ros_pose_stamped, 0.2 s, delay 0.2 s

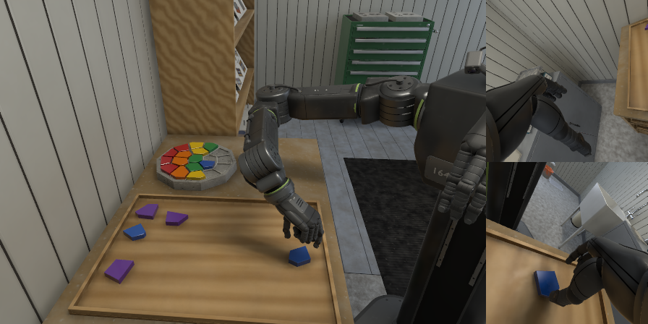R 395 -212 69, 0 0 -100, -39 92 0, 34, tips 12 7 105, 13 71 106, 6 36 62, -8 34 55, -18 33 50. L 409 43 341, 0 0 -100, -100 0 0, 81, tips 13 10 103, 18 -89 104, 3 -90 105, -11 -90 102, -24 -88 86. Base. Camera 838 131 586, -54 -67 -51, -77 64 -1
right_pose: {position: {x: 0.3953, y: -0.2122, z: 0.0685}, orientation: {x: 0.197, y: -0.980, z: 0.001, w: 0.000}}
right_gripper: {position: 0.0341}
right_thumb: {thumb_x: 0.0125, thumb_y: 0.0072, thumb_z: 0.1046}
right_index: {index_x: 0.0127, index_y: 0.0714, index_z: 0.1057}
right_middle: {middle_x: 0.0056, middle_y: 0.0364, middle_z: 0.0621}
right_ring: {ring_x: -0.0084, ring_y: 0.0338, ring_z: 0.0554}
right_little: {little_x: -0.0184, little_y: 0.0330, little_z: 0.0497}
left_pose: {position: {x: 0.4095, y: 0.0430, z: 0.3411}, orientation: {x: 0.708, y: -0.707, z: -0.001, w: 0.000}}
left_gripper: {position: 0.0806}
left_thumb: {thumb_x: 0.0126, thumb_y: 0.0104, thumb_z: 0.1033}
left_index: {index_x: 0.0177, index_y: -0.0890, index_z: 0.1043}
left_middle: {middle_x: 0.0033, middle_y: -0.0895, middle_z: 0.1052}
left_ring: {ring_x: -0.0105, ring_y: -0.0901, ring_z: 0.1021}
left_little: {little_x: -0.0237, little_y: -0.0879, little_z: 0.0857}
base: {forward: 0.0000, left: 0.0000, turn_left: 0.000}

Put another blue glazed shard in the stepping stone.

right_pose: {position: {x: 0.3959, y: -0.2143, z: 0.0615}, orientation: {x: 0.349, y: -0.937, z: -0.001, w: 0.001}}
right_gripper: {position: 0.0407}
right_thumb: {thumb_x: 0.0125, thumb_y: 0.0029, thumb_z: 0.1046}
right_index: {index_x: 0.0128, index_y: 0.0763, index_z: 0.1056}
right_middle: {middle_x: 0.0056, middle_y: 0.0364, middle_z: 0.0622}
right_ring: {ring_x: -0.0080, ring_y: 0.0339, ring_z: 0.0557}
right_little: {little_x: -0.0182, little_y: 0.0330, little_z: 0.0498}
left_pose: {position: {x: 0.4089, y: 0.0427, z: 0.3404}, orientation: {x: 0.708, y: -0.707, z: -0.001, w: 0.000}}
base: {forward: 0.0000, left: -0.0002, turn_left: 0.000}
